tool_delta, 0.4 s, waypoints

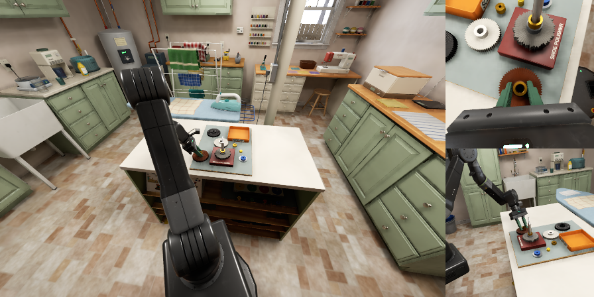R -135 624 648, 48 87 13, 26 0 -97, 31. Camera 669, 0 67 74, 100 0 0

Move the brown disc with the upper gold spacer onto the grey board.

R498501505500500500521
